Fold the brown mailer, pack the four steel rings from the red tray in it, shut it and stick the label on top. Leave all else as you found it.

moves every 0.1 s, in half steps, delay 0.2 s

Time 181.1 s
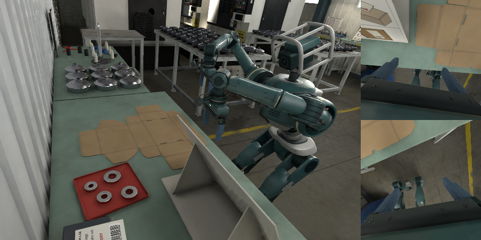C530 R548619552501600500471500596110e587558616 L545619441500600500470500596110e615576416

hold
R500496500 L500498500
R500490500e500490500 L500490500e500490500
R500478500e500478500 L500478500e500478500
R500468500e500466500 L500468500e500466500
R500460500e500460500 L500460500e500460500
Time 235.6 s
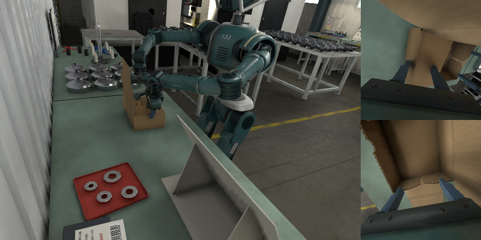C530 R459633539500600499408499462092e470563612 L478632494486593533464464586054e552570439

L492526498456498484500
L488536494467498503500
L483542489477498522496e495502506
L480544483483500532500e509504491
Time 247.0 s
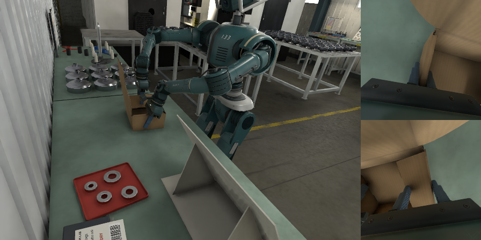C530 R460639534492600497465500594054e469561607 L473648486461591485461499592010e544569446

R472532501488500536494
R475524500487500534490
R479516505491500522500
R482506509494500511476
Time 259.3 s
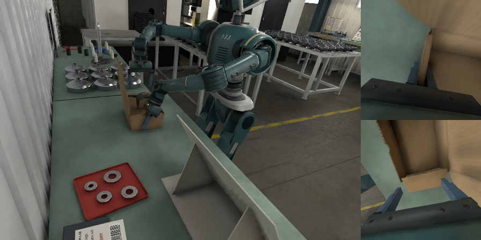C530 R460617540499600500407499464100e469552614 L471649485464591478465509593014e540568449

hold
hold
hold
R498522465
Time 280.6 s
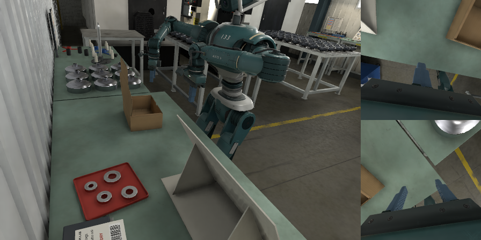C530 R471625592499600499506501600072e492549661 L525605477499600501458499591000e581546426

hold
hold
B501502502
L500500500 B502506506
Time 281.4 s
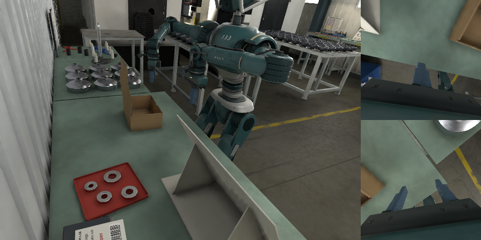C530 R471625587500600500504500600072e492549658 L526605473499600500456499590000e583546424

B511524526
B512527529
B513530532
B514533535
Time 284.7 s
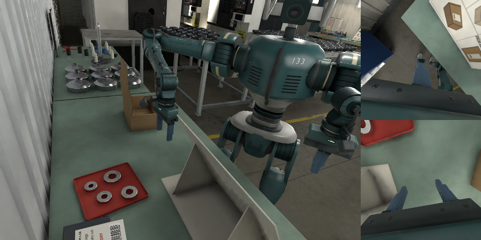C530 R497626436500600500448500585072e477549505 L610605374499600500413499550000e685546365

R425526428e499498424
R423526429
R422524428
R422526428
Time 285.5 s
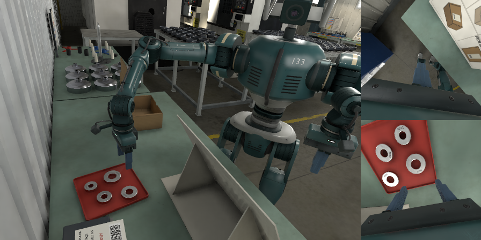C530 R466637407501600500448500585072e478553473 L609605374499600500413499550000e685546365

hold
hold
hold
hold
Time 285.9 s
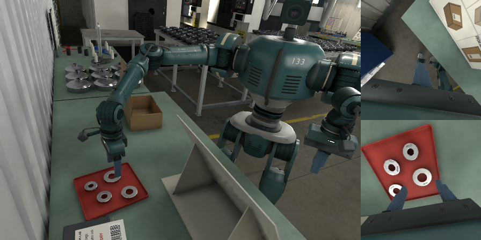C530 R459640400500600500448500585072e480556467 L610605374499600500413499550000e685546365

R497498499
hold
hold
hold
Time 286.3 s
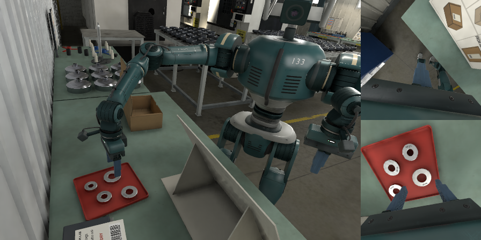C530 R458639400500600500448500585072e480556467 L610605374499600500413499550000e685546365

R494530501e504510487
R488556502
R489556501
R495536498
R500520500
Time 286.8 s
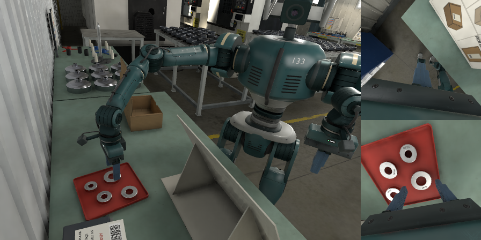C530 R457645400500600500448500585072e481559465 L610605374499600500413499550000e685546365

R500508500
R500502500
hold
R500500500500502500476
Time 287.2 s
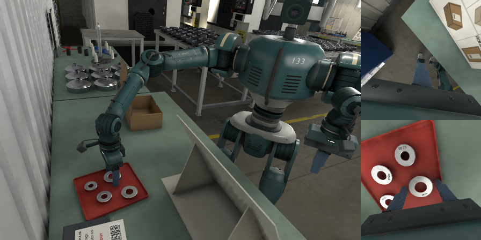C530 R457651400500600500448500585072e481562463 L610605374499600500413499550000e685546365

hold
R500500500500500500500
hold
hold
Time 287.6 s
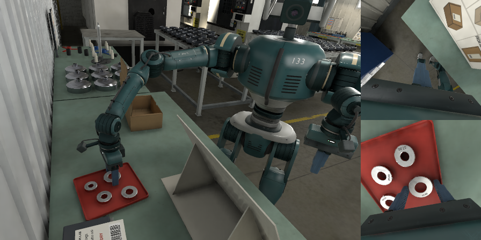C530 R456651400500600500449500586061e481562463 L610605374499600500413499550000e685546365

hold
R500498500500500500492
R500480500
R502456504
R512434519
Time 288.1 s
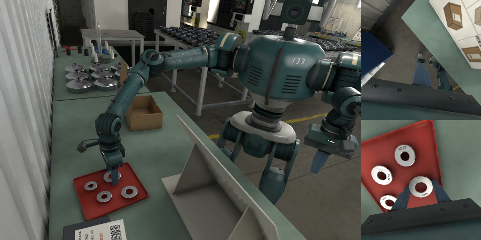C530 R457651400500600500448500586056e481562463 L609605374499600500413499550000e685546365

R526426541
R541440567500502500500e479448585
R550464584502504499500
R556478595502504499500
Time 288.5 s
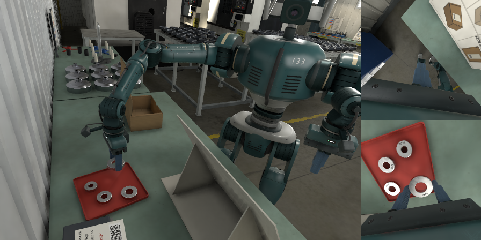C530 R459639404500600500448500586056e478555472 L609605374499600500413499550000e685546365

R557480597501506497500
R558482596501508497500
R557482597502506499500
R554482596500506500500
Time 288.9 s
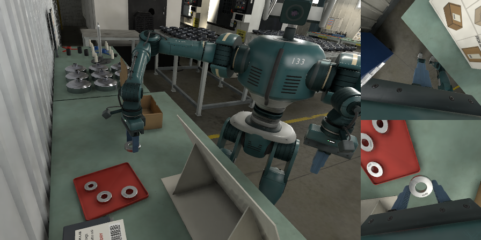C530 R472632426500600500452500588056e476550494 L609605374499600500413499550000e685546365

R550484598500508500500
R542484604502508499500
R533486607502508499500
R521488611502510499500e568542615
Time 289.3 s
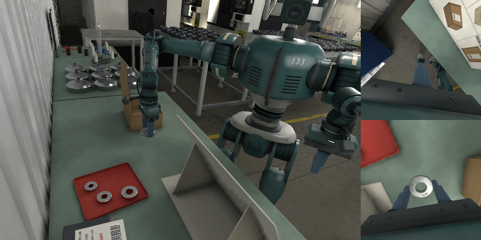C530 R483628446500600499456501590056e479553517 L609605374499600500413499550000e685546365

R510492612502510499500e583548613
R500494613502506499500e594544604
R491496613502504499500e601534592
R481498611e603530577
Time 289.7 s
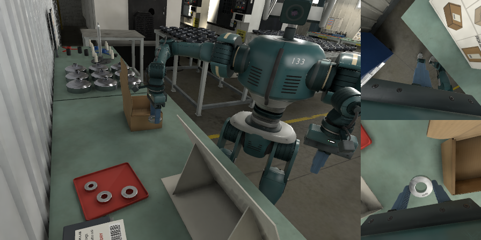C530 R487625470500600499462501593056e494562542 L609605374499600500413499550000e685546365

R474500610
R466504610
R462504610e575502536
R458504607e564502528
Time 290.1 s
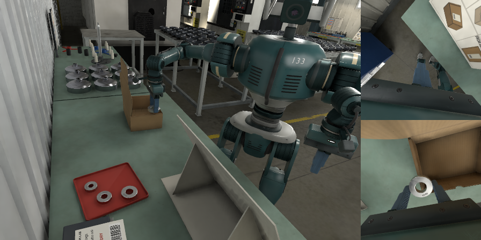C530 R482625493500600499464501593056e515568558 L609605374499600500413499550000e685546365

R458504607e554498522
R460504606e541496515
R463504598e532498510
R476502562e516496505
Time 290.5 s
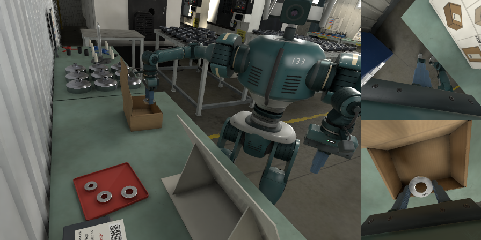C530 R474626516501600500463501593056e529569565 L609605374499600500413499550000e685546365

hold
R498498501
hold
R500506500
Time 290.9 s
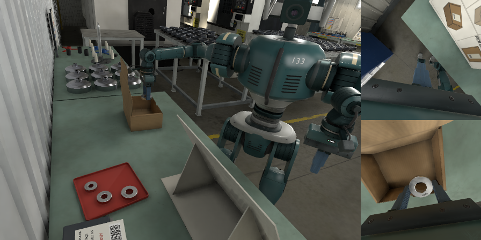C530 R469626526500600500463500593056e533568566 L609605374499600500413499550000e685546365

R500542500
R500580500e492504497
R498596501e479482498
R499592503e470476495
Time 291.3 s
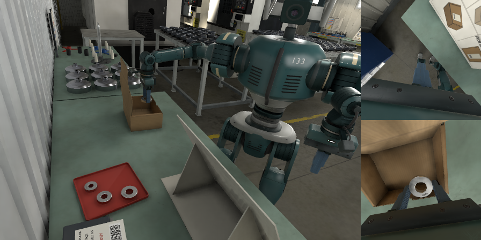C530 R469633526501600500463500593056e533568566 L610605374499600500413499550000e685546365

R501566502
R502536499
R501514497
R499508498498500501512
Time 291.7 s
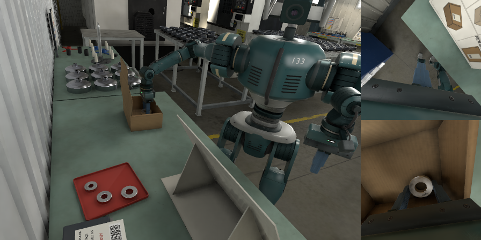C530 R470650527501600500463500593056e528566565 L609605374499600500413499550000e685546365

hold
hold
hold
R501494502
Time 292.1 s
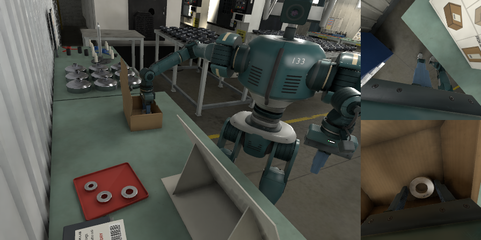C530 R469651527500600500463500593068e528567564 L610605374499600500413499550000e685546365

R501454502
R502412499e518476509
R506394490e521474510
R511398474e509478504
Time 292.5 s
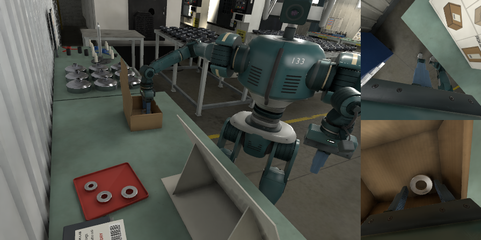C530 R469644527500600500463500593068e529565565 L609605374499600500413499550000e685546365

R522424446
R532454418502500499500
R537480402
R539492397e446506478
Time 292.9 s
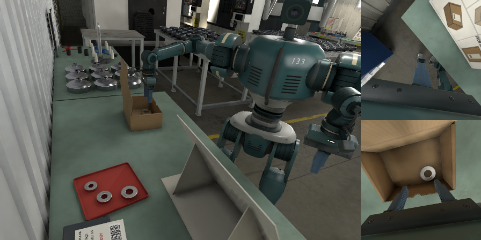C530 R472627521500600499463500593068e531560566 L610605374499600500413499550000e685546365

R537500398e440510475
R536502396497500499486e430506464
R534502395e420502454
R528502393
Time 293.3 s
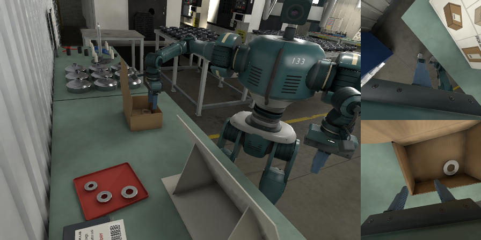C530 R481625497500600500464500593068e520560562 L609605374499600500413499550000e685546365

R521504392499500503500
R511506391498500505500
R502506391496500509500
R492508389494500510500
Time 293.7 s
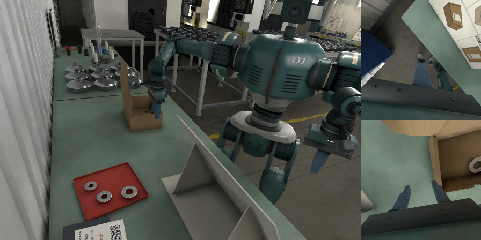C530 R486625477499600500464500593054e501559550 L609605374499600500413499550000e685546365

R479510394494500510500
R467510398494500510500
R456512401496500509500
R445514407496500509500
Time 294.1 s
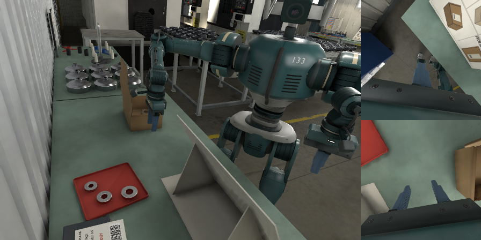C530 R484628451491600497464500593054e484555528 L609605374499600500413499550000e685546365

R439516408496500509500
R438516410495500507500e484494412 Le498500501
R436516411496500506500
R435514412497500508500
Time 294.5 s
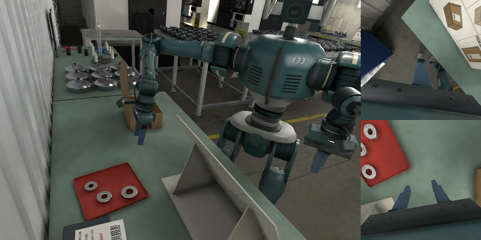C530 R473631430485599494464500593054e477554508 L609605374499600500413499550000e685546365

R436516411496500509500
R435516414496500509500
R435516414497500508500e511512409
R435516414496500506500e518518403
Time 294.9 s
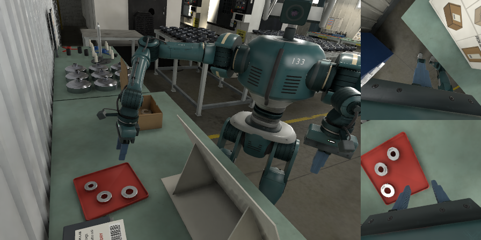C530 R461634413481598493464500593054e475554488 L609605374499600500413499550000e685546365

R436516416496500506500e526526406
R439516421e535532403
R460510449
R483504480
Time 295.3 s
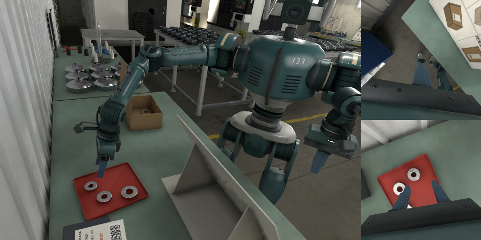C530 R446638392476597491464500593054e479558468 L609605374499600500413499550000e685546365

hold
hold
hold
hold
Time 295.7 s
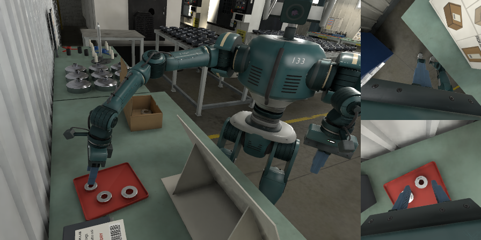C530 R443639388476597491464500593054e483562459 L609605374499600500413499550000e685545365

R499530498
R498556496
R499554498
R499532498
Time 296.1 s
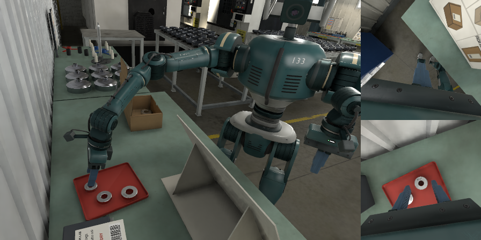C530 R443643388476597491464500593054e484563458 L610605374499600500413499550000e685545365

R500516500
R500508500
hold
hold
